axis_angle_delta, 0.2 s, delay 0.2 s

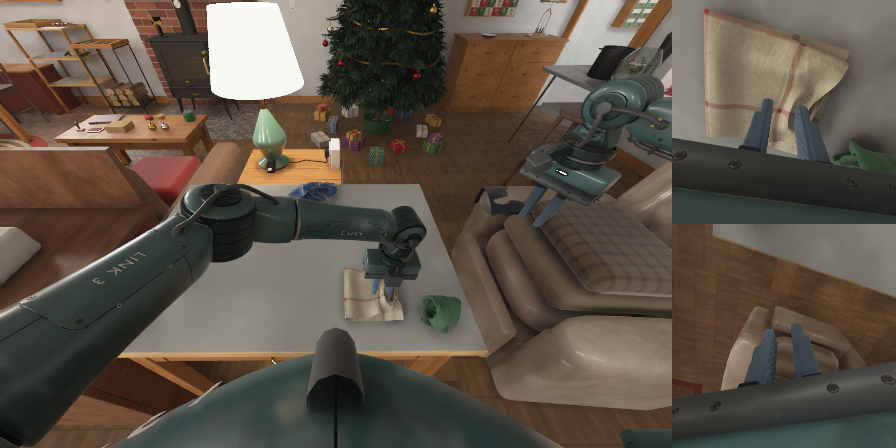R 460 -383 991, 0 0 -100, 87 50 0, 18. L 420 -110 792, -1 6 -100, 1 -100 -6, 25. Base. Head 0 45. Camera 111 0 1319, 71 0 -71, 0 -100 0

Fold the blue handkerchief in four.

right rotation: -0.22 0.62 -0.76 0.1
left position: -0.1 1.4 0.1; rotation: -1.00 -0.03 -0.06 2.6; gripper: 0.6
base: 0.0 0.0 0.0
